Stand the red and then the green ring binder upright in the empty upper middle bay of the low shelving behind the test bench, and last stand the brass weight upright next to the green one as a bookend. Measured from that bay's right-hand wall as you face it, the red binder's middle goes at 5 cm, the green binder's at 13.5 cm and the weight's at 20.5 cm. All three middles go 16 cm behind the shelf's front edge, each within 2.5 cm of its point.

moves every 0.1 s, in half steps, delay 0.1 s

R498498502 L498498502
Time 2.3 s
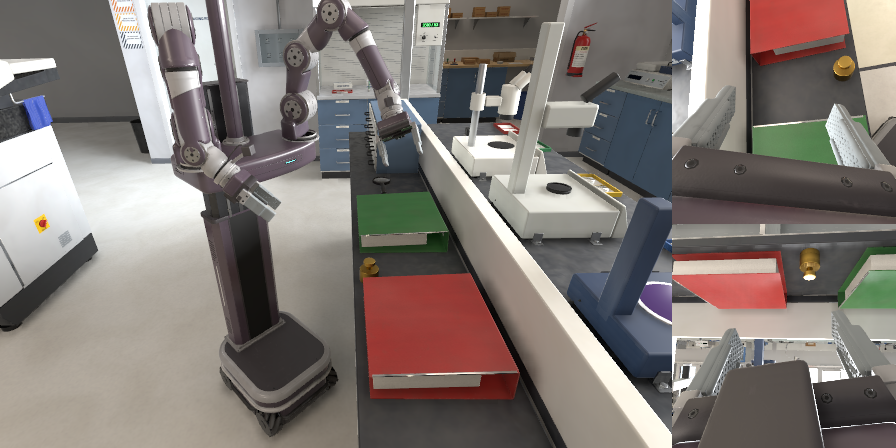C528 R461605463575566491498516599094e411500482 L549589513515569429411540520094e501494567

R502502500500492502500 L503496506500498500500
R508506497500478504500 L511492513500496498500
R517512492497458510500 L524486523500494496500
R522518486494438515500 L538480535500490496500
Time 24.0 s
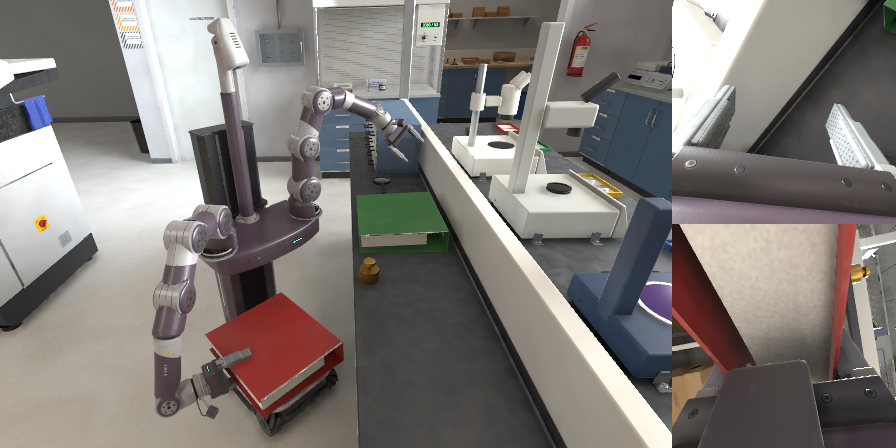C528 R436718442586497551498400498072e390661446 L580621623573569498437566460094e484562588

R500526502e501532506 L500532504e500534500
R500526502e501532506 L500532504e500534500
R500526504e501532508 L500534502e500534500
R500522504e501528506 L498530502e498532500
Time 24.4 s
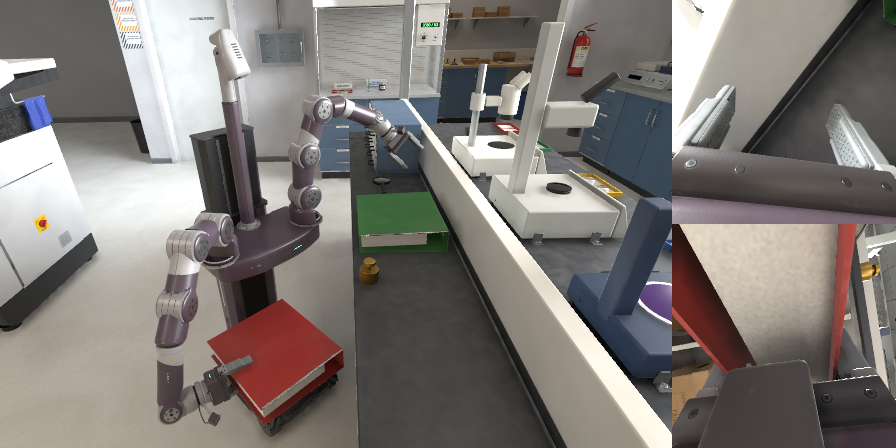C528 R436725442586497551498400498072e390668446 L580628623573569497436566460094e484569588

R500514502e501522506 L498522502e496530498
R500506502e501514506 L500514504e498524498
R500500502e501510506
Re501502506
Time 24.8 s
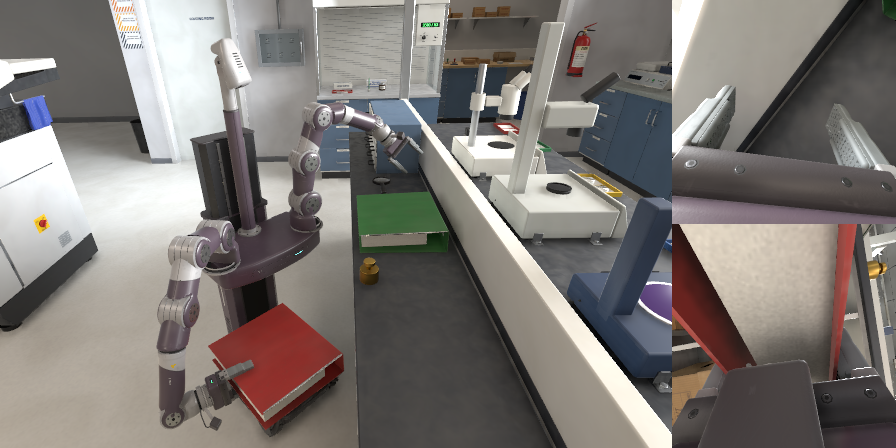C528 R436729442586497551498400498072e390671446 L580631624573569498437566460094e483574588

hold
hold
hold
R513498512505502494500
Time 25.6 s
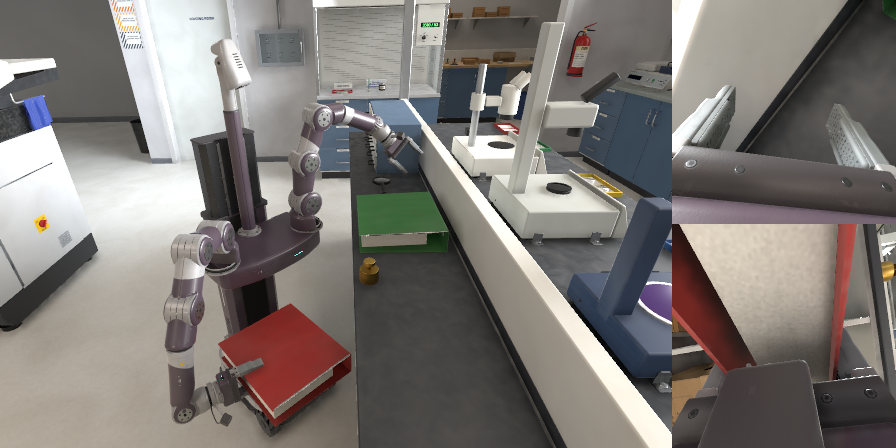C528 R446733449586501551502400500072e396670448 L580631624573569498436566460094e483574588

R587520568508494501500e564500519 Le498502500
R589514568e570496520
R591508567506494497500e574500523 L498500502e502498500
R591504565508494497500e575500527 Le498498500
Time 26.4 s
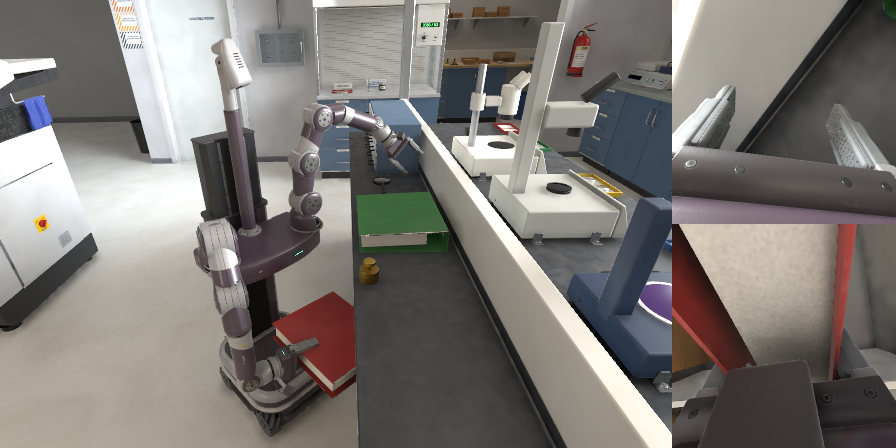C528 R485740477585508552510401498072e427669459 L580632624573569498436566460094e483574587

R589500565509494495500e575504547
R586496560510498497500e567502552
R581492551512502497500e559496551
R572486538514510498500e547492550
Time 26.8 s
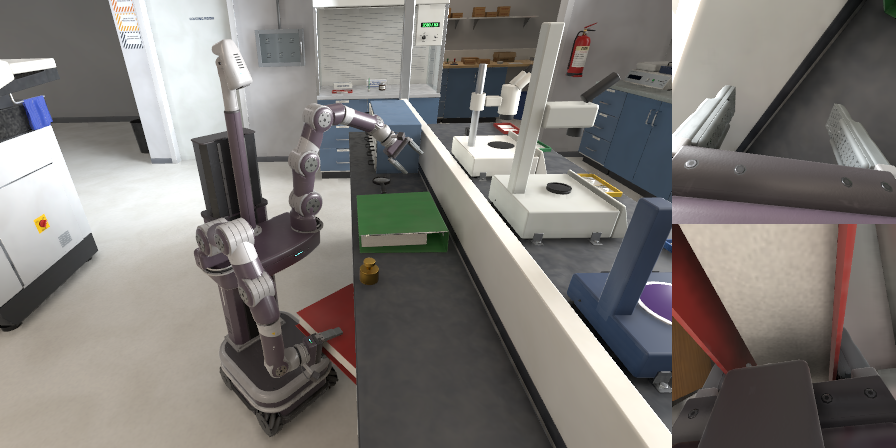C528 R503742490585509551514401495072e442669470 L580632624573569498436566460094e483574587

R564480525518518500500e539484547 Le502498500
R559474515520524502500e533476546 Le500500500
R555472508522526502500e531474548 Le500504500
R552468502526528503500e527472543 Le500504500
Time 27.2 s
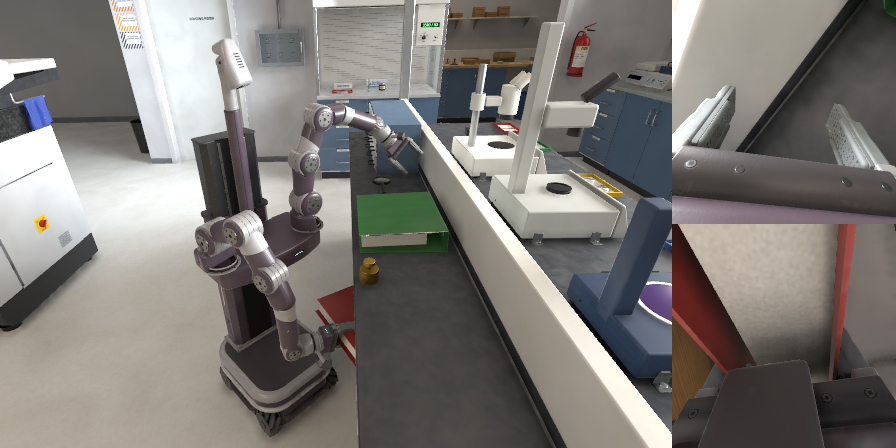C528 R516739494593512535519403482072e450665480 L580632624573569498436566460094e483574587

R545468495528526501500
R534466488528522503500
R524464483530520503500
R521464476534520504500
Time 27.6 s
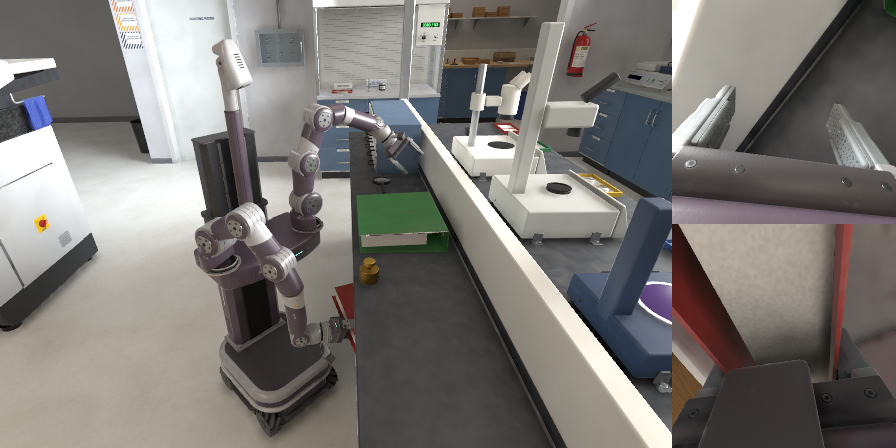C528 R524734493597513520520411460072e454659486 L580632624573569497436566460094e483575587

R519466472534520504500
R518468470532520502500
R516472468532522502500
R516474466532520502500
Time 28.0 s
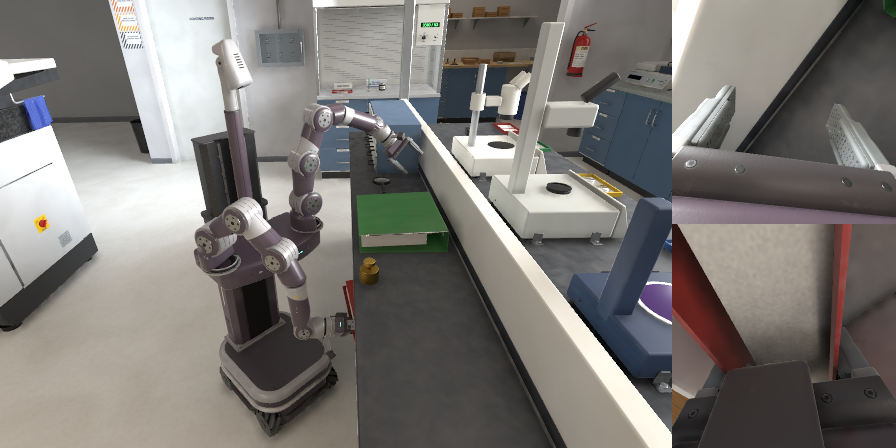C528 R528728486598515509517425436072e456653487 L580632624573569497436566460094e483575587

R514476461532518502500
R515478457534516500500
R513480457534516500500
R513484457534516500500
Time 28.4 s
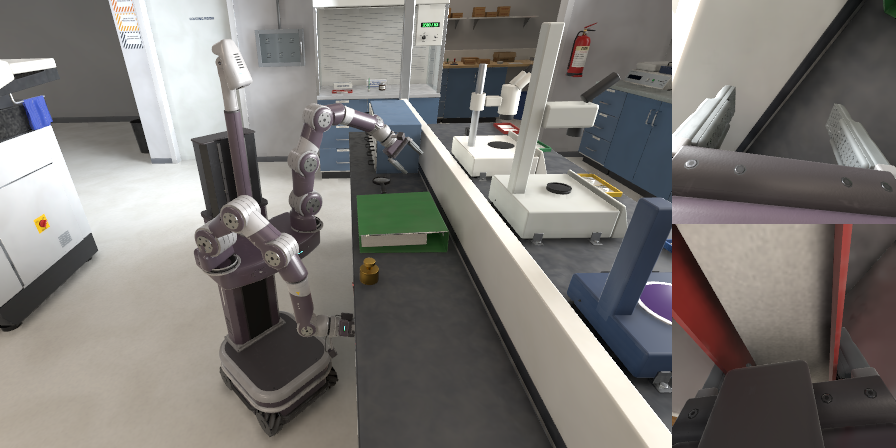C528 R532725478598517501511445417072e456649485 L580632624573569497436566460094e483575587

R511486455534516498500
R507488455534514498500
R507490453532514498500
R505494452533516496500
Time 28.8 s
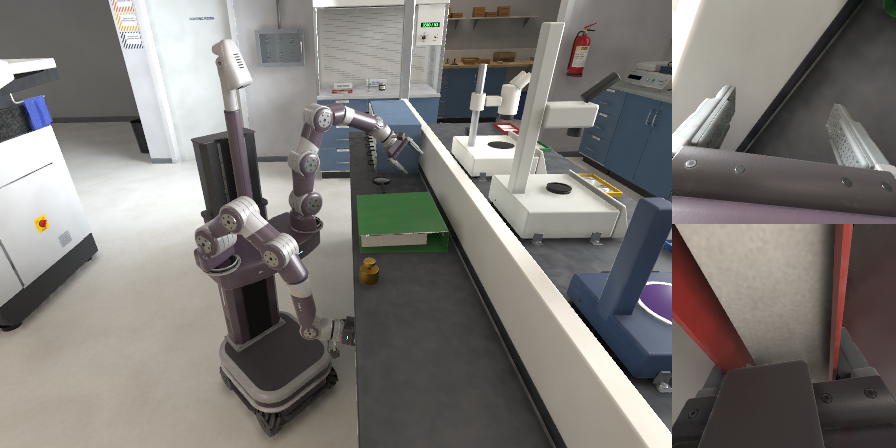C528 R535723469598519497503470405072e456647481 L580632624573569497436566460094e483575587

R503498454533516496500
R501500456531514495500
R501502458527514495500
R500502468519512494500
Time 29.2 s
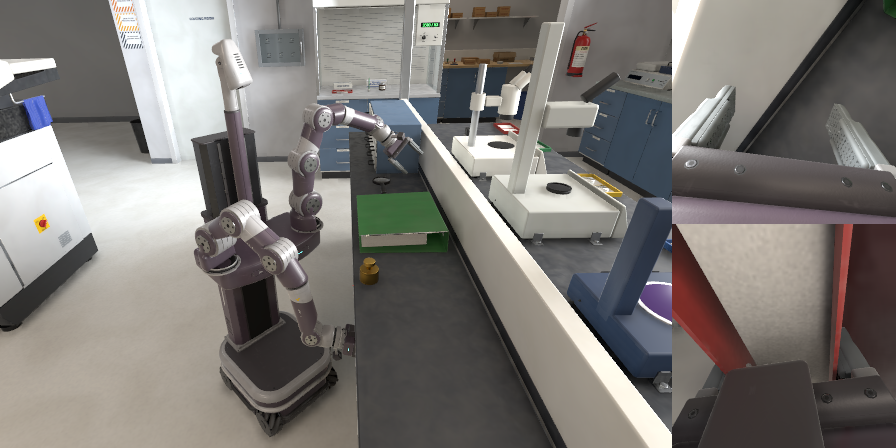C528 R536724459598519492493495400072e456649477 L580632624573569497436566460094e483575587

R498500480511508495500
R497498492
hold
R498498500500502498500
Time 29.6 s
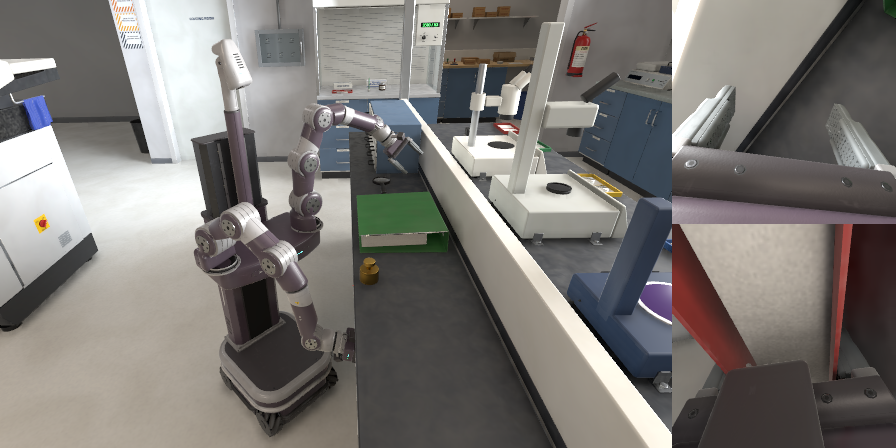C528 R536724457598518490489501401072e456650476 L580632624573569497436566460094e483575587

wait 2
R496500500493502505510
R494500499493502505506
R482500502
R467500504
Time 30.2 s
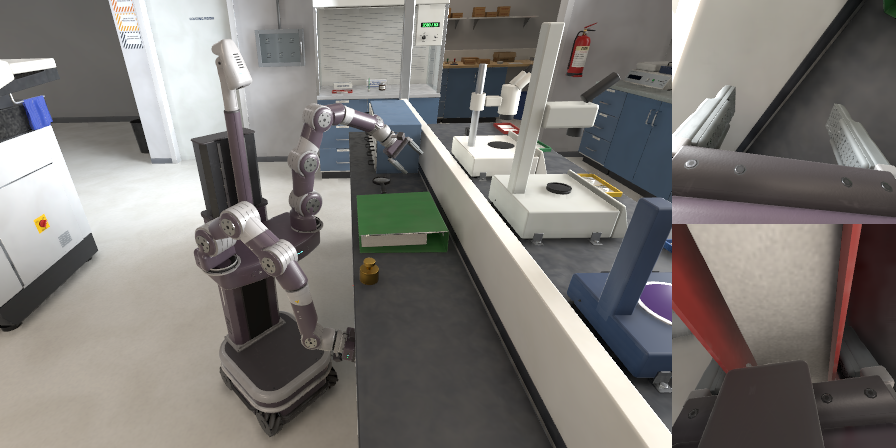C528 R535725457597520489489497401078e456649476 L580632624573569497436566460094e483575587

R443498508
R424496512
R414488516496500500500
R413474518492500501504
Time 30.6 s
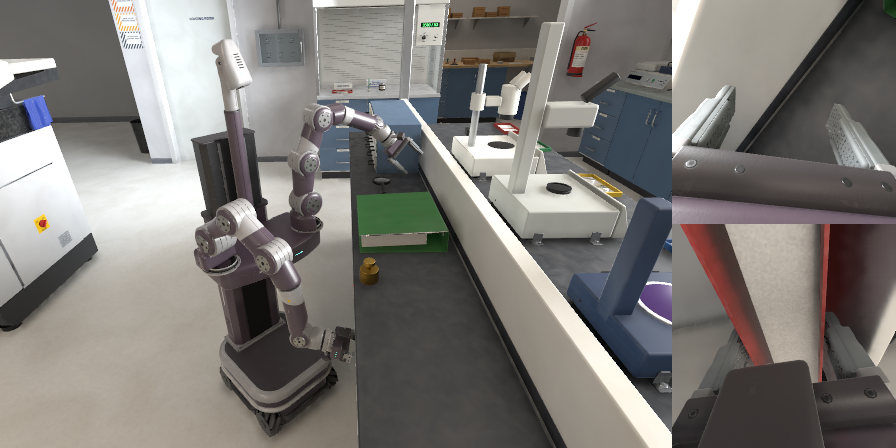C528 R522724458597520488488497401078e450645475 L580632624573569497436566460094e483575587

R421452525484500500500
R430434530478500499504
R444422534473502503500
R458416535471500509500
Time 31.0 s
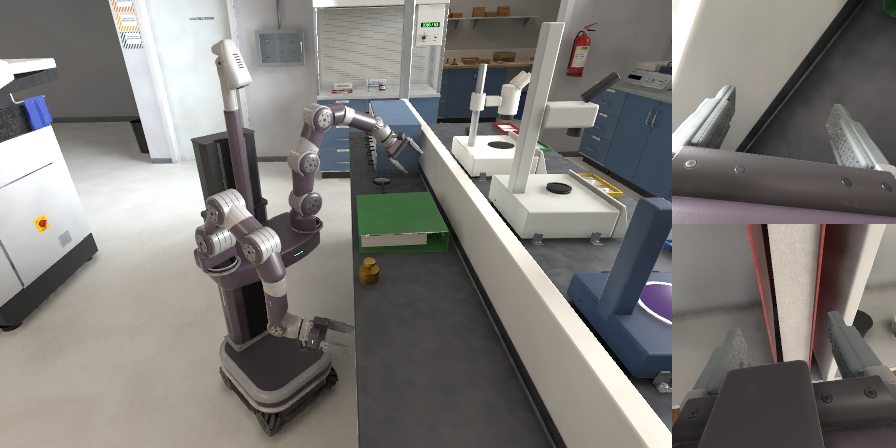C528 R506714463597520485488484402086e443632477 L580632624573569497436566460094e483575587

R474412537470500517500
R484412538471500523505
R490414539471498525500
R490414539471496525503e456390567 Le500502500
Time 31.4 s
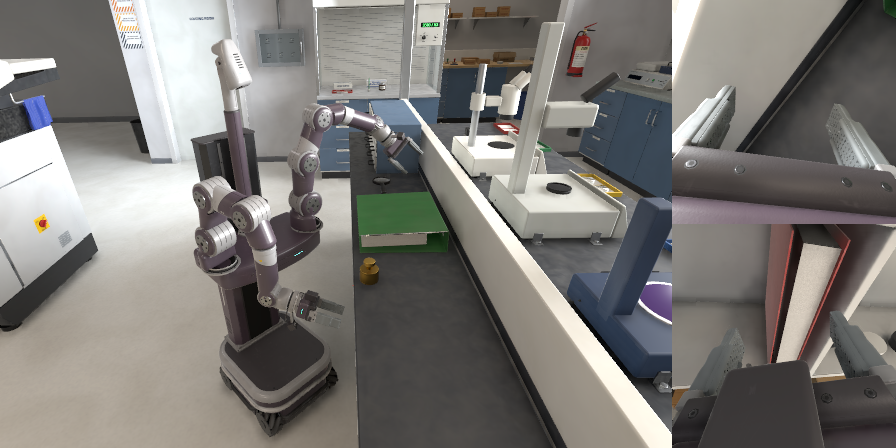C528 R501696471594529479491462408091e435609490 L580632624573569497436566460094e483575587

R491416541473494525500e459394560 Le500504500
R493418543475490525500e458398554 Le500504500
R499424546475484525500e454410547 Le500504500
R503430549475480523500e449424542 Le500504500
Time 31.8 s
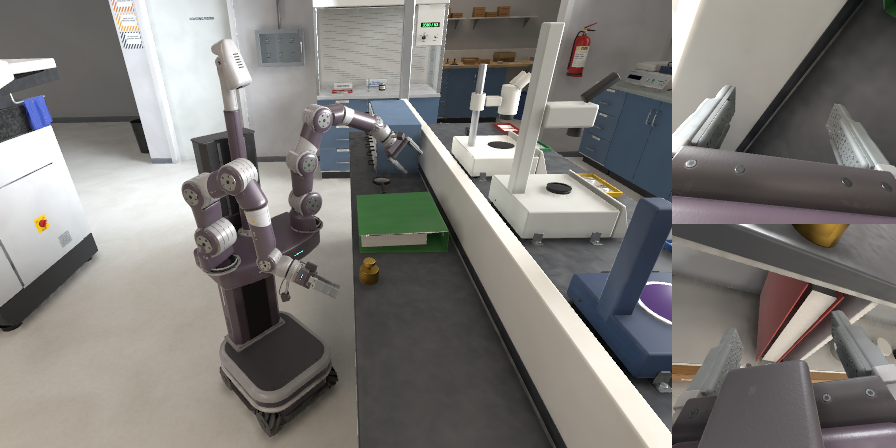C528 R499679480588541477505444417094e426588502 L580632624573569497436566460094e483575587

R506436551477476522500
R508440553480474520500
R508440553480474520500
R506438553480472520500
